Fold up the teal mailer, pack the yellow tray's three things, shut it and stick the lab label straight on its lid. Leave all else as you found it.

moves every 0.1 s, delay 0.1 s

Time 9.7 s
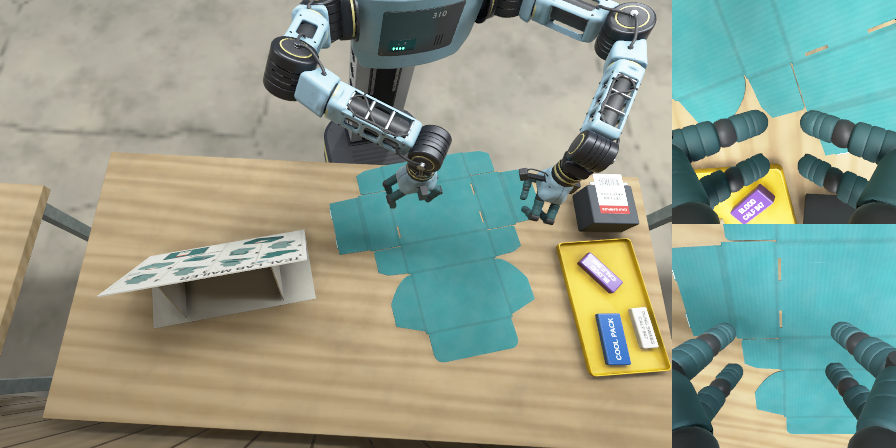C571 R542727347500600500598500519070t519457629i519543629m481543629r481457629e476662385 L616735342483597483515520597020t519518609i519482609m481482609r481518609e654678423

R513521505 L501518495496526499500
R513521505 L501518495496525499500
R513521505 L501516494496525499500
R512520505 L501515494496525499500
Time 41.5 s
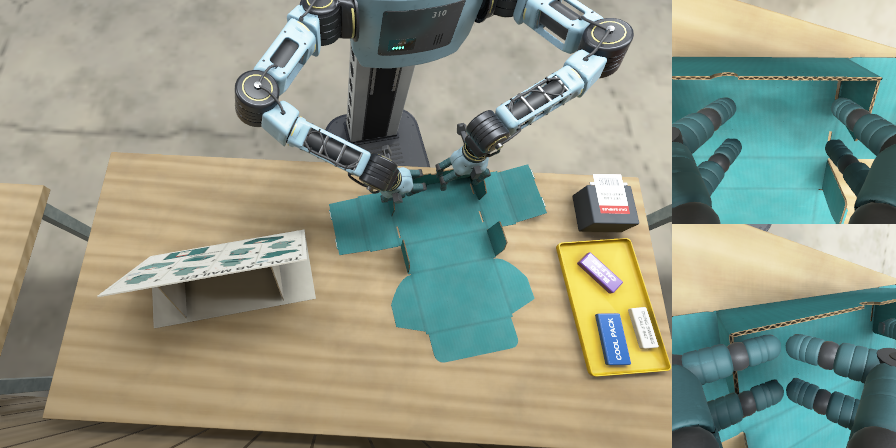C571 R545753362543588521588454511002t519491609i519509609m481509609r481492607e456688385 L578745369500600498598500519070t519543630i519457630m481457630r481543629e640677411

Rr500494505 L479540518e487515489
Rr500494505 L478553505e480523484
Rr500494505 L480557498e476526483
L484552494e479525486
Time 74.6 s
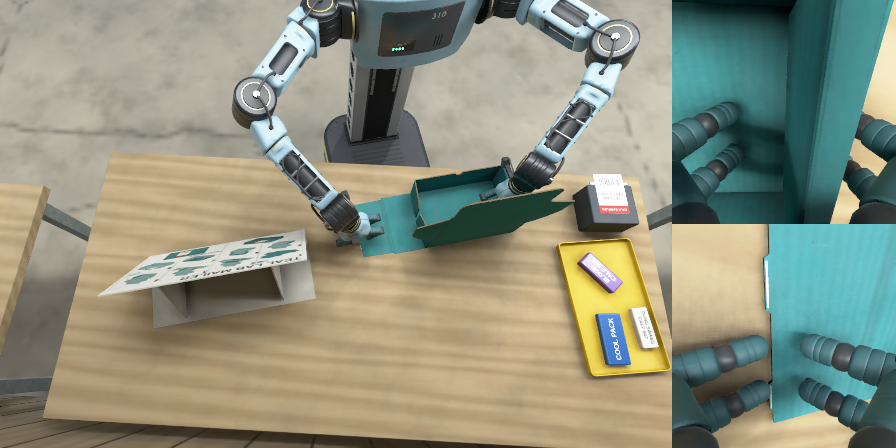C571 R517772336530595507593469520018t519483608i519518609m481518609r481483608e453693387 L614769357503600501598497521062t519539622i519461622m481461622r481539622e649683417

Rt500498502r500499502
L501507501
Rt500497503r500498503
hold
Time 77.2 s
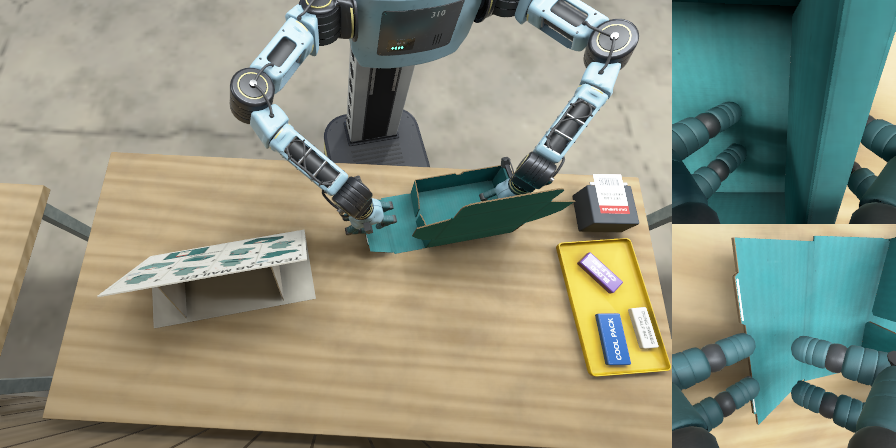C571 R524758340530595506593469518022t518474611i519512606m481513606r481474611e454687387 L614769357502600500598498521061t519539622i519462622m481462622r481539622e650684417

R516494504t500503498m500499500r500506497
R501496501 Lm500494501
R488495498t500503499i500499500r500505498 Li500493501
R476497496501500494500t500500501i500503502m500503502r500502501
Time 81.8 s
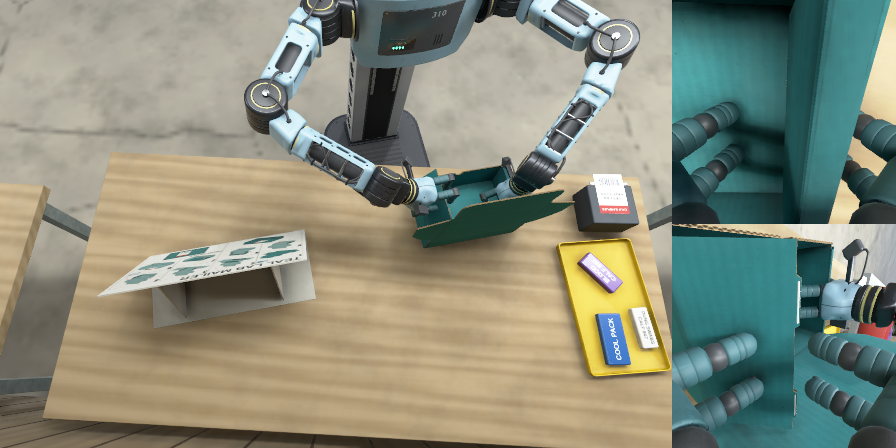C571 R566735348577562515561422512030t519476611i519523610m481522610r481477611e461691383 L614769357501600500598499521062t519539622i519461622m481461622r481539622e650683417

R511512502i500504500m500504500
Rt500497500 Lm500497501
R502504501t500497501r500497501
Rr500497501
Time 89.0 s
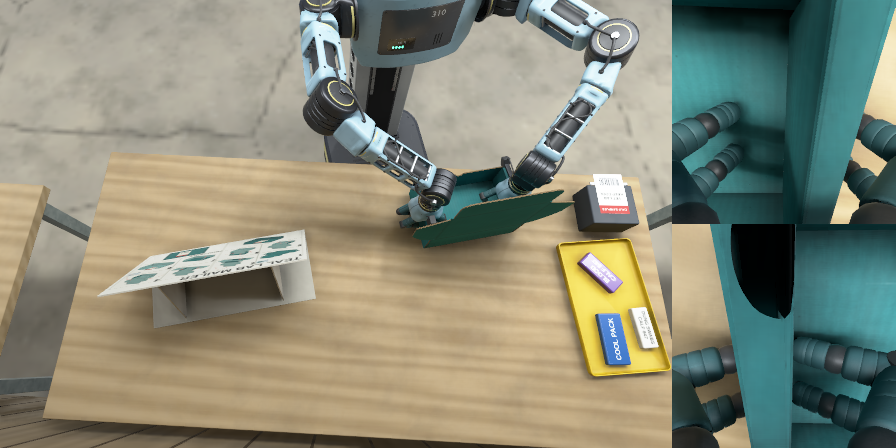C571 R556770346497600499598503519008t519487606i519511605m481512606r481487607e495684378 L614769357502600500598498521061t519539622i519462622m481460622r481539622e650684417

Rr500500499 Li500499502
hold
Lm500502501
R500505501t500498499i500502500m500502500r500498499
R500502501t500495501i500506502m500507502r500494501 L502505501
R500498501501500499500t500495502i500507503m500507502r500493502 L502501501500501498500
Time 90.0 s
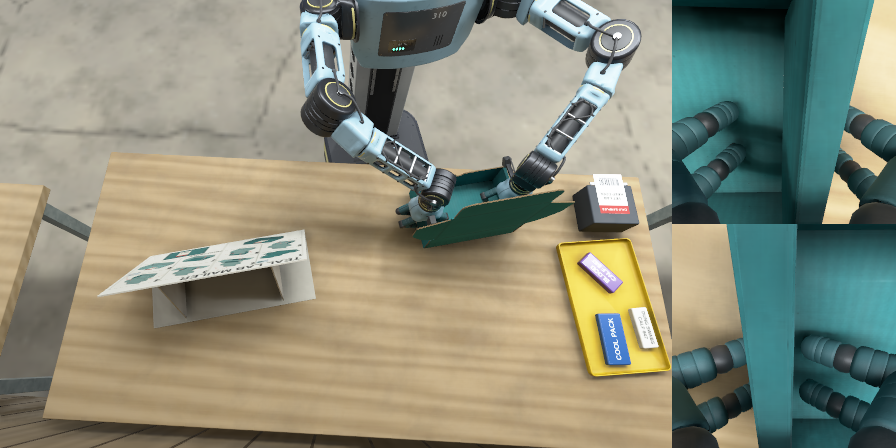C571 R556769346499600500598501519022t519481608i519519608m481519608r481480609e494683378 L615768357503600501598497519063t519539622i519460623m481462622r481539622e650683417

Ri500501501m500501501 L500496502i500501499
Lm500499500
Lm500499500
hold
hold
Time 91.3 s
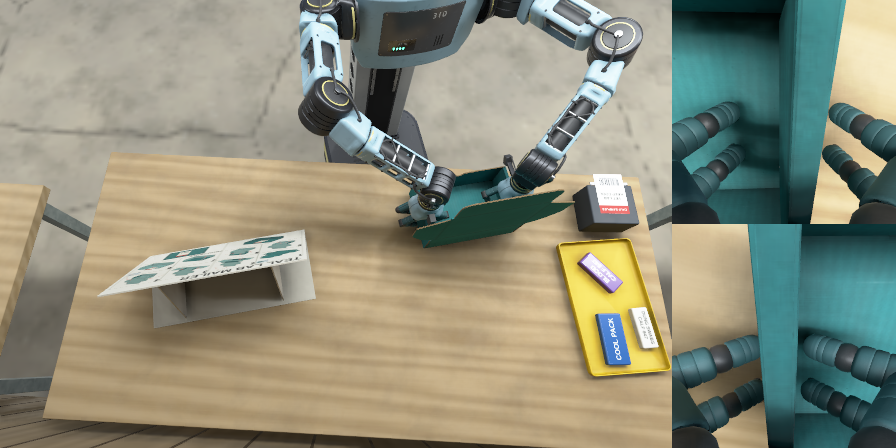C571 R556767346500600500598500519023t519480609i519520609m481520609r481480609e493682378 L615767358504600501598496519062t519539622i519461622m481461622r481539622e650682418

R499495501e502495500 L499495501e498495499
R499488501e502488500 L499488501e498488499
R500479501e502480500 L499479501e499480499
R500471501e501474500 L500470502e499473499
R500465501e500470500 L500465502e500469500
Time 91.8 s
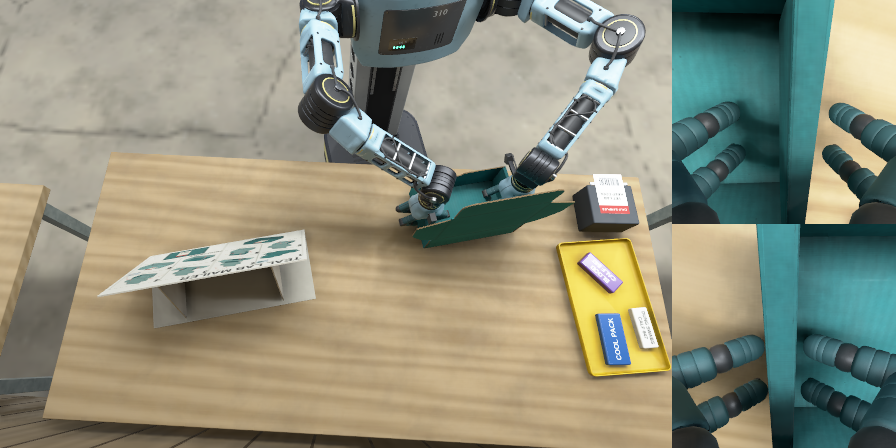C571 R556765346500600500598500519023t519480609i519520609m481520609r481480609e493679378 L615764358504600501598496519062t519539622i519461622m481461622r481539622e650679418

R499464501e500468500 L500464501e499468500
R499466501e500470500 L499467501e499470499
R499468501e501470500 L499468501e499471499
R499470501e501472500 L499470501e499471498
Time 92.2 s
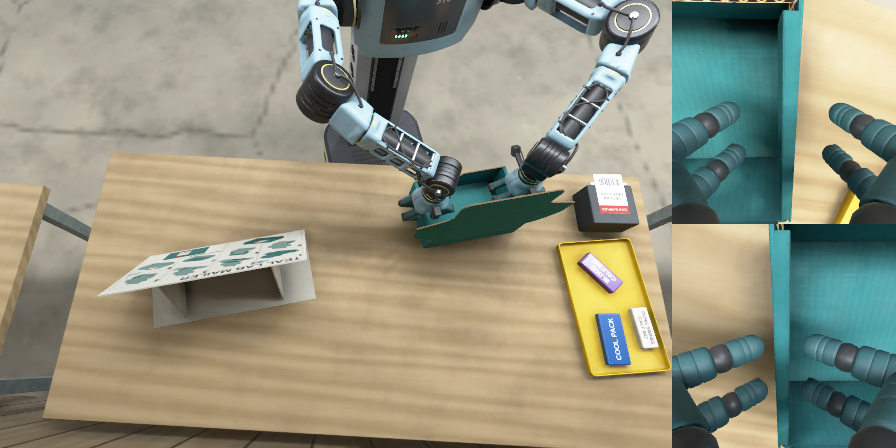C571 R556754346500600500598500519023t519480609i519520609m481520609r481480609e492669378 L615754358504600501598496519062t519539622i519461622m481461622r481539622e650669418

R499469501e501471500 L499469501e499470499
R499471501e501472500 L499470501e498471498
R499470501e501472500 L499470501e499472499
R499473501e502474500 L499473501e498473498
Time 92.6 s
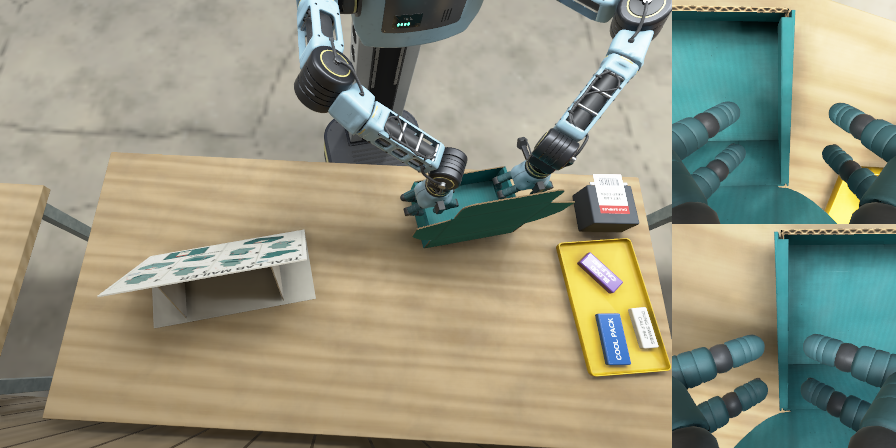C571 R556745346500600500598500519023t519480609i519520609m481520609r481480609e492660378 L615745358504600501598496519062t519539622i519461622m481461622r481539622e650660418

R500479501e503477499 L500479501e498477497
R500487501 L500487501
hold
hold
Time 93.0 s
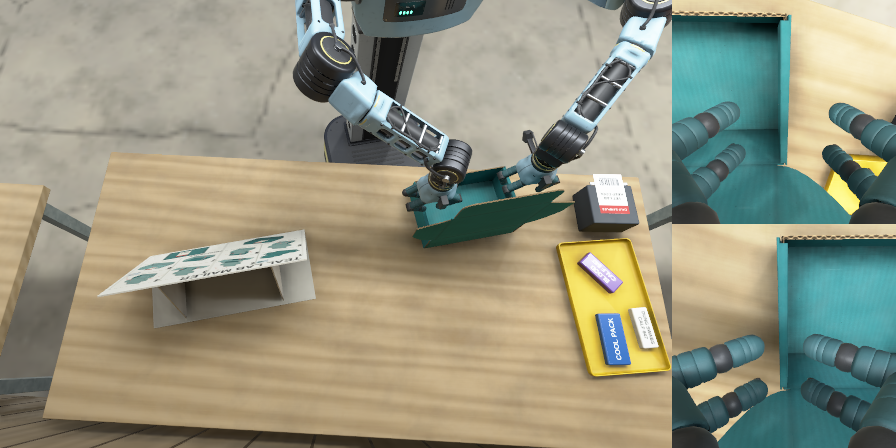C571 R556738346500600500598500519023t519480609i519520609m481520609r481480609e493652378 L615738358504600501598496519062t519539622i519461622m481461622r481539622e650652418

hold
hold
Li500499500m500499500
Lt500505503i500495503m500495503r500505503
Lt500514508i500486508m500486508r500514508
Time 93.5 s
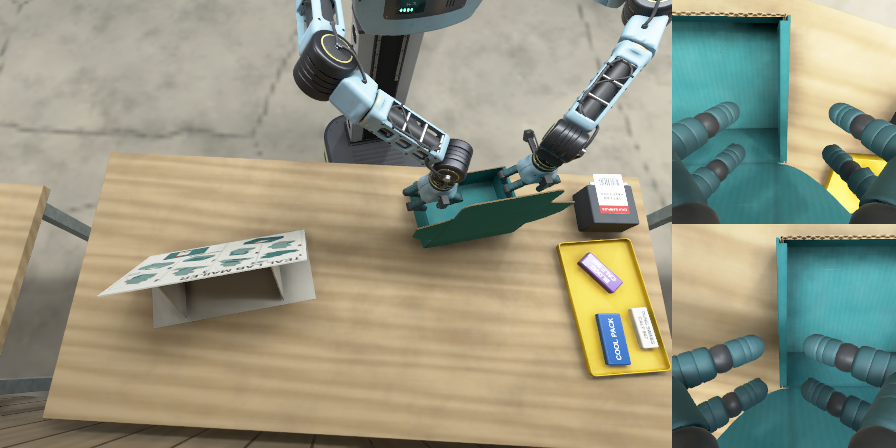C571 R556738346500600500598500519023t519480609i519520609m481520609r481480609e493652378 L615737358504600501598496519062t519539622i519461622m481461622r481539622e650652418

Lt500521509i500482509m500482509r500518509
Lt500521506i500479506m500479506r500521506
Li500485502
Li500491500m500491500r500509500
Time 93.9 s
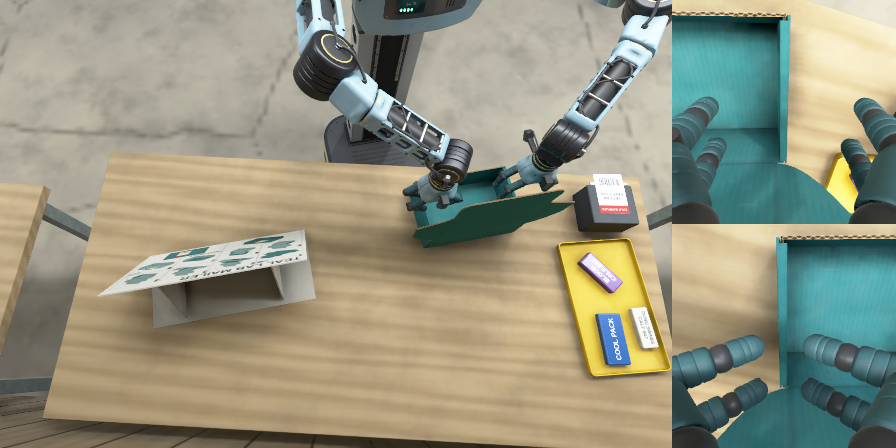C571 R556738346500600500598500519023t519480609i519520609m481520609r481480609e493651378 L615737358504600501598496519107t519563631i519440631m481440631r481560631e650652418

Lm500496500r500504500
hold
Rt500499501i500501501m500501501r500499501
Rt500494508i500506508m500506508r500494508
Rt500480519i500521519m500521519r500479519
Rt500465521i500536521m500536521r500463521
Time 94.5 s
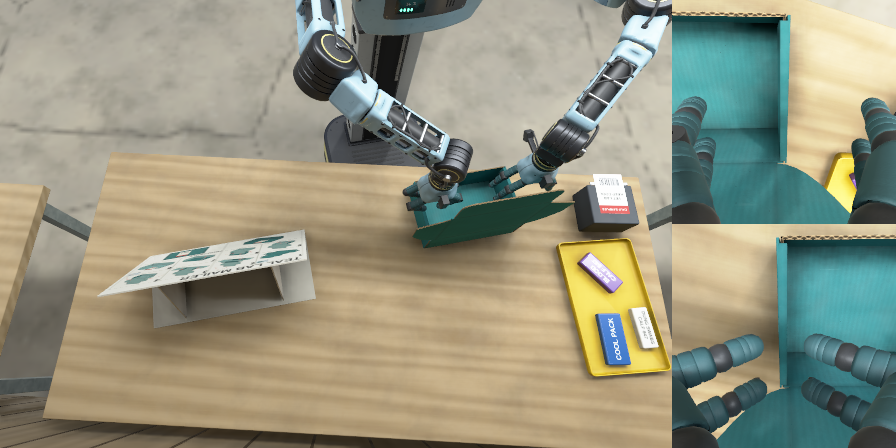C571 R556738346500600500598500519027t519478611i519521611m481521611r481479611e493651378 L615737358504600501598496519112t519566632i519434631m481434631r481566631e650652418

Rt500462513i500538514m500538514r500462514
Ri500525505m500525505r500475505
Rt500488499i500515500m500515500r500486500
hold
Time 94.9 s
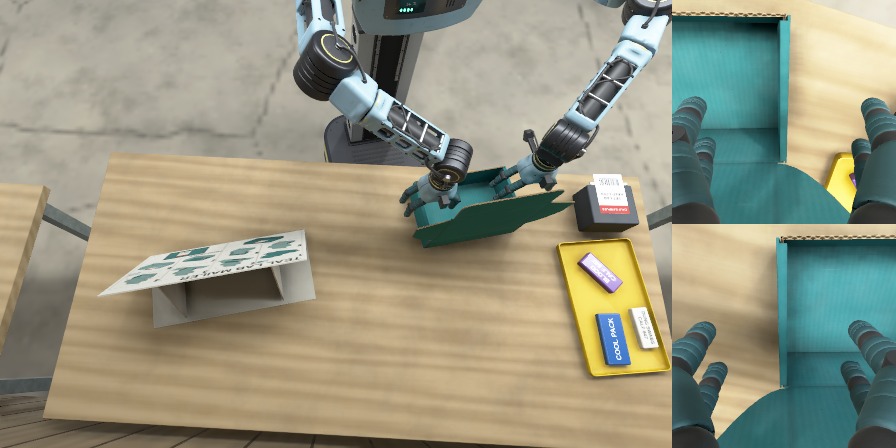C571 R556738346500600500598500519106t518437632i519560632m481560632r481440632e493651378 L615737358504600501598496519112t519566632i519434631m481434631r481566631e650652418

hold
R490499505t500507500i500492500m500492500r500507500 L504499502t500493499i500508500m500507500r500493500
R478498509t500512500i500488500m500488500r500512500 L510499503500499500500t500488499i500512500m500512500r500488500
R458498516t500512500i500488500m500489500r500511500 L520499504500498501500i500512500m500512500r500489500
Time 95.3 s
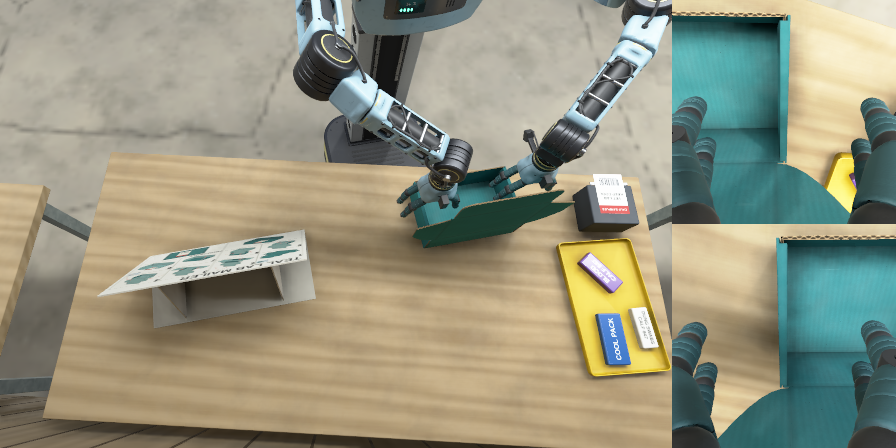C571 R556738346500600500598500519111t518436631i519565631m481565631r481436631e493651378 L615737358504600501598496519112t519564632i519435631m481435631r481565631e650652418

R439497522t500511500i500489500m500490500r500510500 L530499506500497501500t500489500i500511500m500511500r500489500
R420496529t500511500i500489500m500489500r500510500e421491516 L541500507500497501500t500487500i500511500m500511500r500489500
R405495536500500500500t500511500i500489500m500489500r500510500e403501528 L549500509499496501500t500487501i500511500m500511500r500489500
R394495541t500511500i500489500m500490500r500510500e389515545 L554500509499496501500t500488500i500511500m500511500r500489500
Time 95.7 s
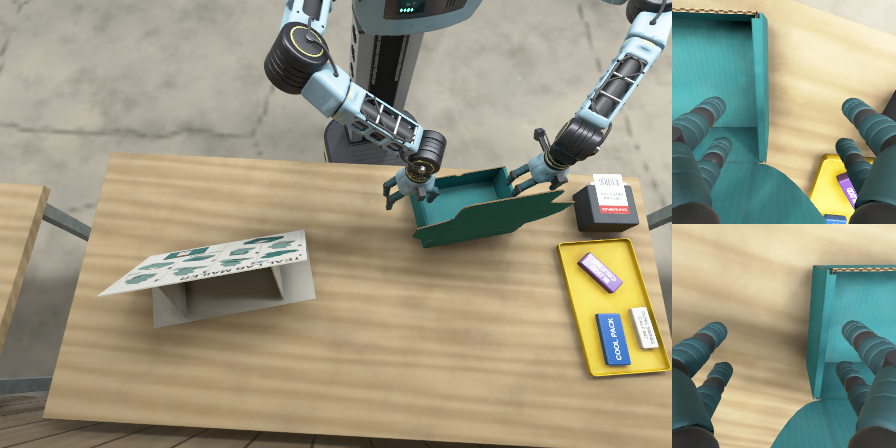C571 R540737351500600500598500519082t519451631i519550631m481551632r481449632e477648379 L623737359503600501598497521083t519549631i519450631m481449631r481551632e655653422

R388494544t500511500i500489500m500490500r500510500e387527564 L558500510499495501500t500495500i500511500m500511500r500489500e523511527
R386494544t500511500i500489500m500489500r500510500e394534582 L559500510500495501500t500496500i500504500m500504500r500496500e519510525
R389495543t500510500i500489500m500489500r500511500e409537596 L558500511500495501500t500497500i500505500m500504500r500496500
R398495540t500505500i500495500m500490500r500511500 L554500510500496501500i500505499m500504499r500496499
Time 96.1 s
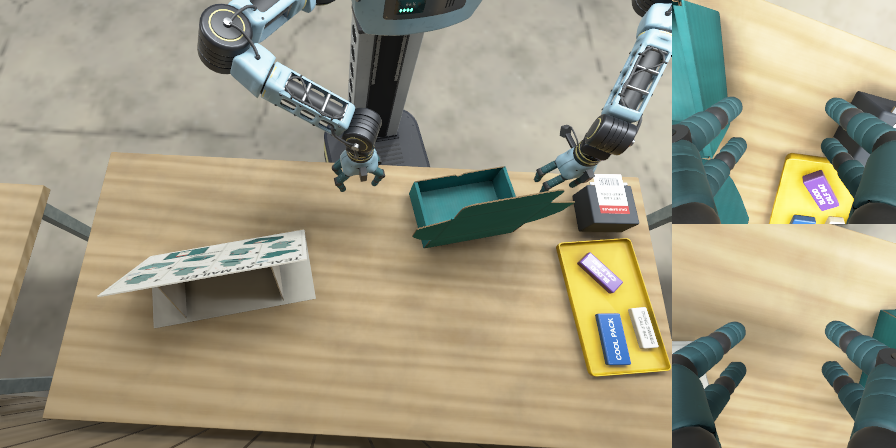C571 R512735361501600499598499519059t519463631i519539632m481540632r481460632e443653395 L638738361502600500597498525062t519539631i519461631m481460632r481540632e662655430

R410496536t500504500i500495500m500495500r500505500 L547501509500496501500t500489498i500518497m500517497r500483497
R429497529i500498499m500499499r500501499 L537501507t500496499i500506499m500506499r500494499
R448498521t500507499i500490498m500492498r500507498 L527501505500498500500t500502500i500497500m500498500r500502500
R468499513t500501500i500497500m500498500r500503500 L517500503m500493501r500507501
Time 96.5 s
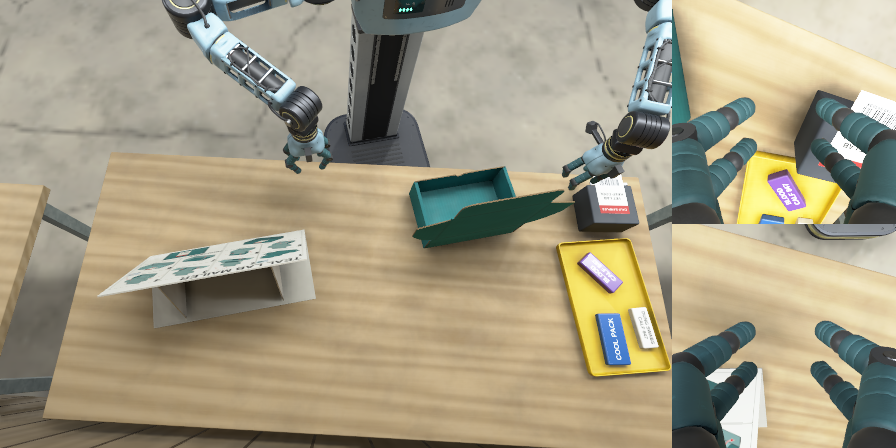C571 R479734373501600499598499519043t519472631i519531631m481530632r481469632e423664425 L655738365500600500595500530042t519530630i519472630m481471630r481529630e665657436

R483500507t500499500i500499500m500499500r500502500
hold
hold
hold
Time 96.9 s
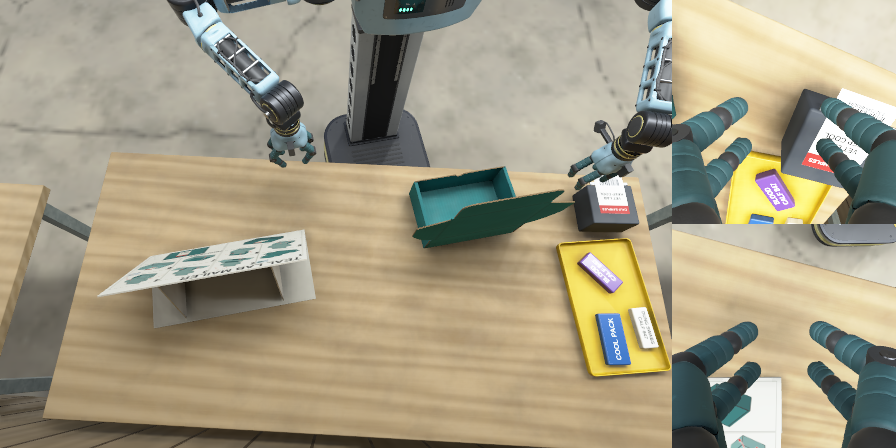C571 R471734376500600500598500519038t519473631i519527631m481528631r481472631e421667434 L659738365500600500595500531055t519536631i519465631m481465631r481536631e666657437

hold
hold
B504504498
B511510495
B520517490
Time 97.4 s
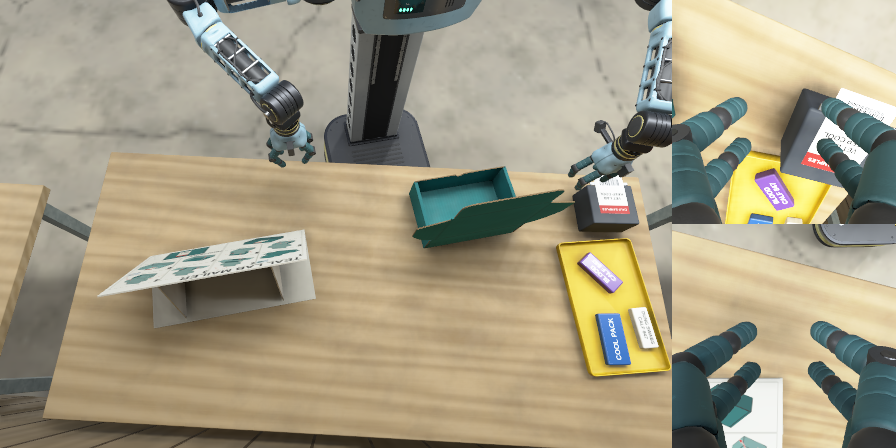C571 R471734376500600500598500519039t519472631i519528631m481528631r481472631e422667434 L660738365500600500595500531055t519536631i519465631m481464631r481536631e666657437

B528524486
B536530483
B542536480
B547540477
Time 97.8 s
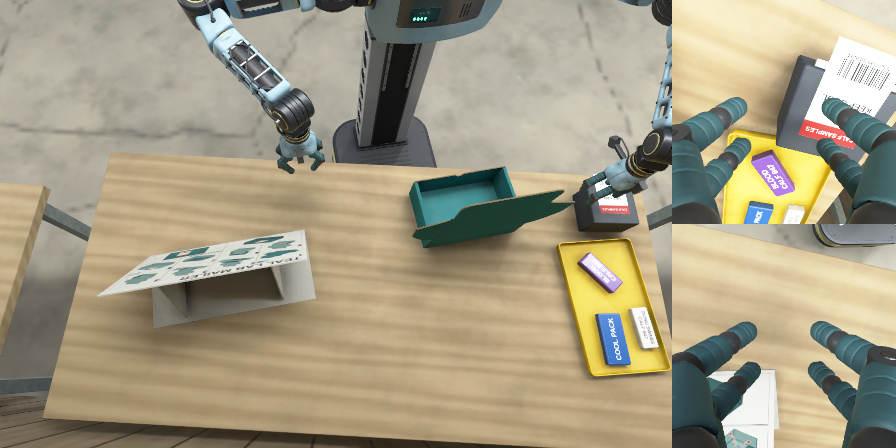C571 R478734370500600500599500515039t519472631i519528631m481528631r481472631e431667429 L666738352500600500596500527055t519536631i519465631m481464631r481536631e676657423

B550543475
B553544474
B555545473
B555546473
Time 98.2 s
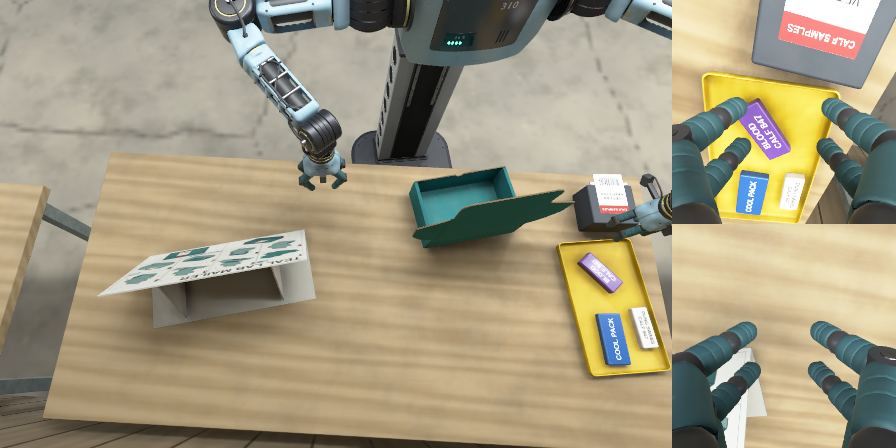C571 R492734358500600500600500508039t519472631i519528631m481528631r481472631e449667420 L679738327500600500598500520055t519536631i519465631m481464631r481536631e692657397

B553545474
B549542476
B545538478
B540534481
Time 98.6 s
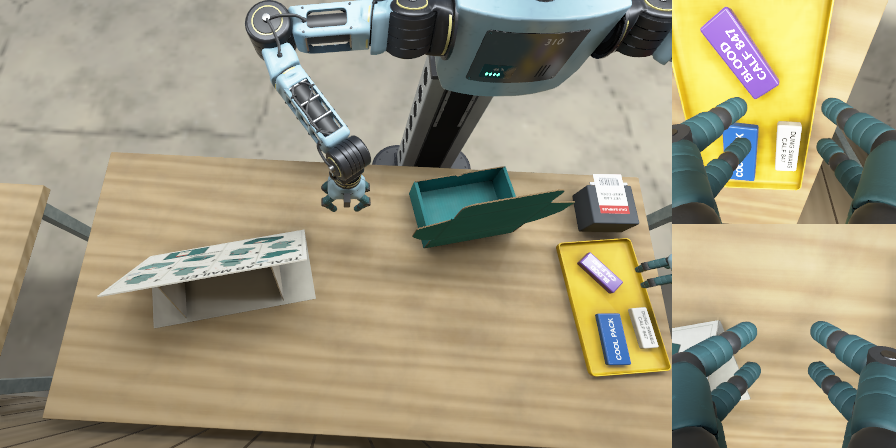C571 R506734344500600500600500501039t519472631i519528631m481528631r481472631e467667410 L689738298500600500599500513055t519536631i519465631m481464631r481536631e708657368

B533528484
B525522487
B517515491
B510508495
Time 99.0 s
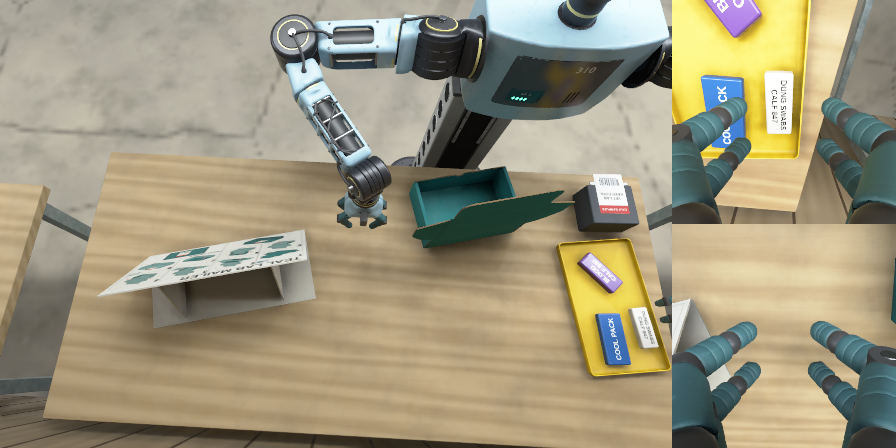C571 R514734335500600500600500496039t519472631i519528631m481528631r481472631e479667402 L695738281500600500600500508055t519536631i519465631m481464631r481536631e718657349

hold
hold
hold
hold
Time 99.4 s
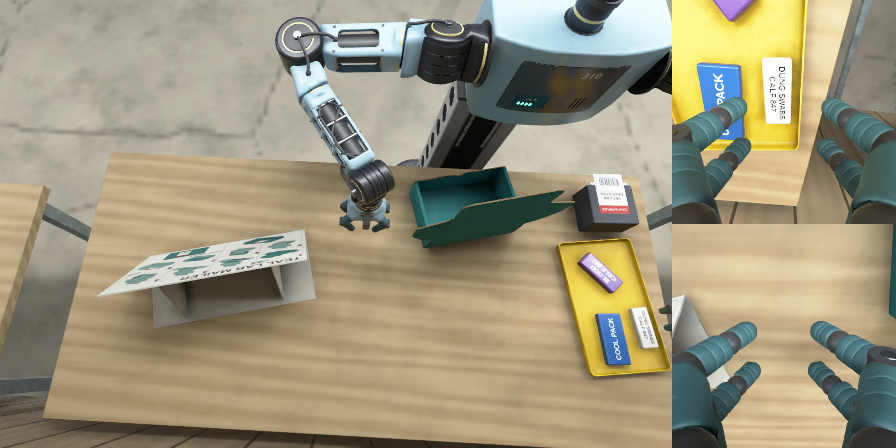C571 R515734333500600500600500495039t519472631i519528631m481528631r481472631e481667401 L696738277500600500600500507055t519536631i519465631m481464631r481536631e719657346

hold
hold
hold
hold
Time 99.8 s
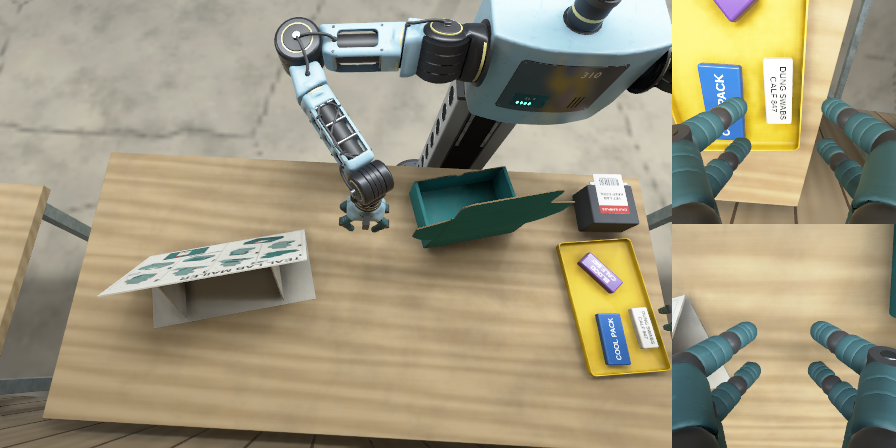C571 R515734332500600500600500495039t519472631i519528631m481528631r481472631e481667400 L696738277500600500600500507055t519536631i519465631m481464631r481536631e719657345

L491508501512499510500t500495500i500505500m500505500r500495500
L483518501522497519500
L476529500522497520500t500499500i500501500m500501500r500499500
L475535501t500493499i500511499m500511498r500489498
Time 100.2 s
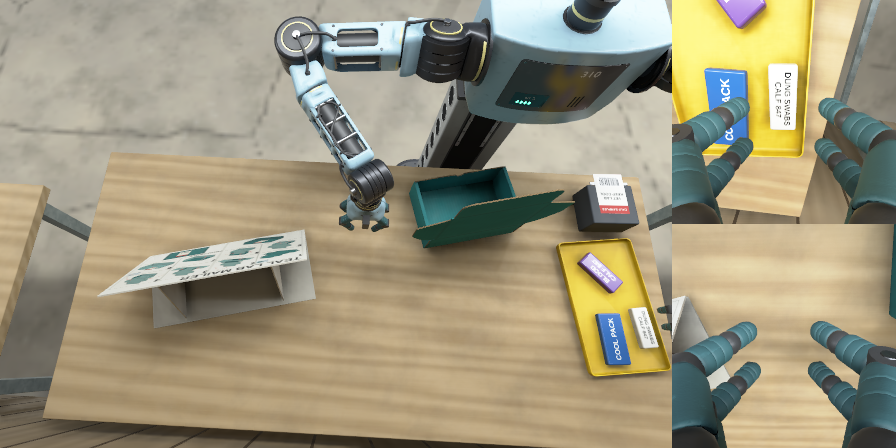C571 R515734333500600500600500495039t519472631i519528631m481528631r481472631e481667400 L695739277497600505600503508051t519533631i519466631m481466631r481534631e716659342

L479537502t500499500i500501500m500501500r500499500
L486536504501499503500t500492499i500511498m500512498r500488498
L492533503t500502501i500497501m500497501r500502501
L496530502
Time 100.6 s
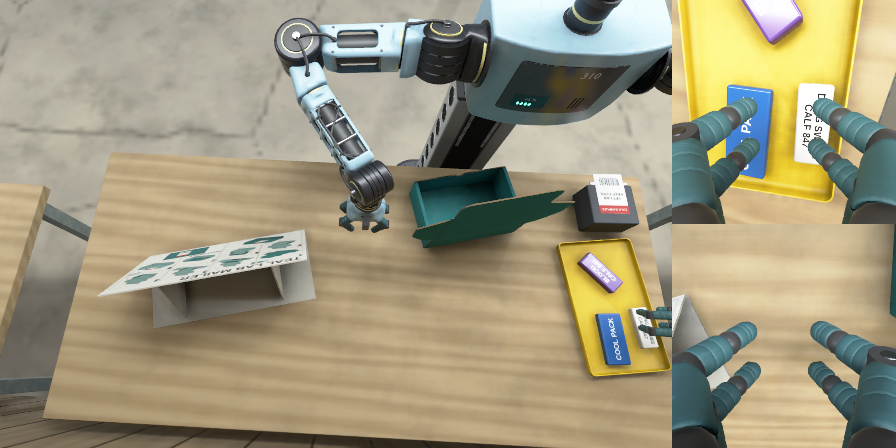C571 R515734332500600500600500495039t519472631i519528631m481528631r481472631e481667400 L687750277481596521598517512040t519528631i519473630m481473630r481527630e709667336

L498525501
L499520500t500501500r500503500
L499512500
L497506499
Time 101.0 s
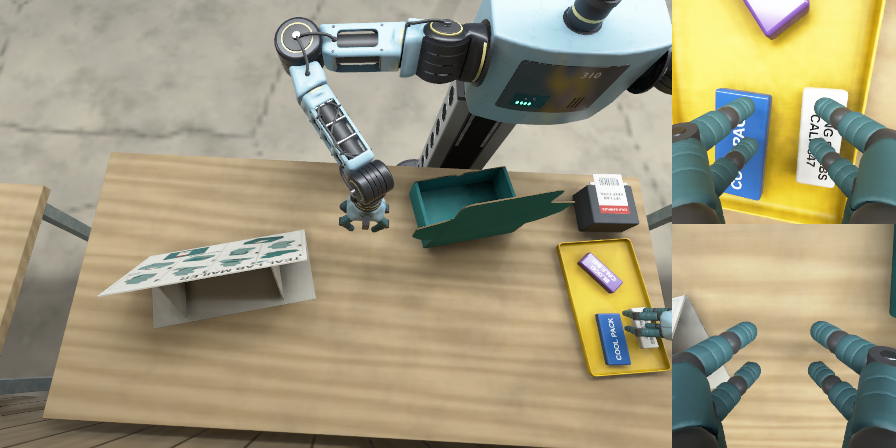C571 R515734333500600500600500495039t519472631i519528631m481528631r481472631e481667400 L686758277480596521598517512044t519530632i519470631m481470631r481529631e706672335

L495503498
L493502496r500501501
L493502495e490501493
L493500496
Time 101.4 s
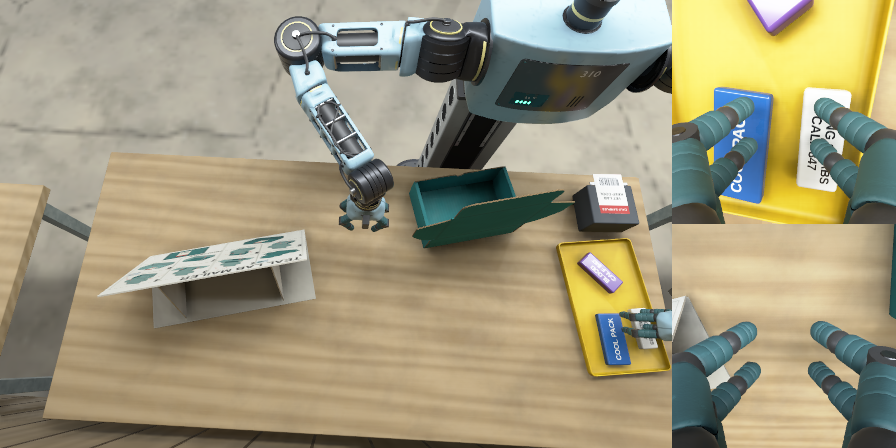C571 R515734333500600500600500495039t519472631i519528631m481528631r481472631e481667400 L685760277481596520598517512044t519530631i519470631m481470631r481530630e705673334

L495491498
L499482499500500500500
L506481498496500496500
L513486497490501491500
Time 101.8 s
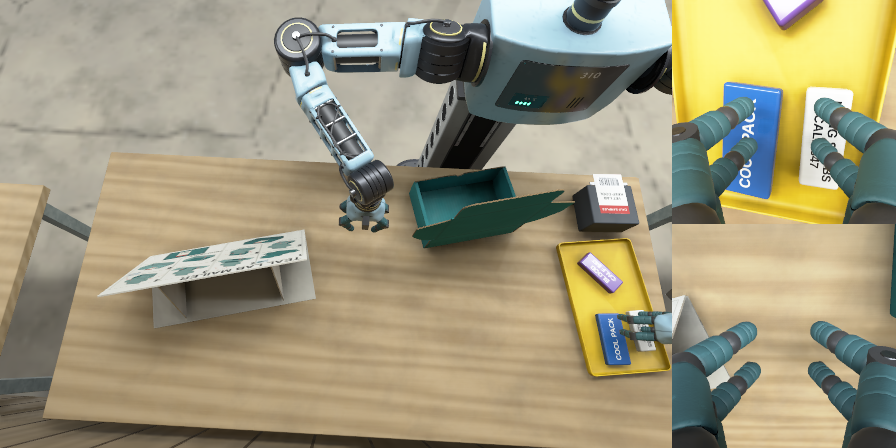C571 R515734332500600500600500495039t519472631i519528631m481528631r481472631e481667400 L683758275481596520598517512044t519530631i519470631m481470631r481531631e704672333

L520496495484502486500
L523501494481502484500
L518502494485502487500
hold
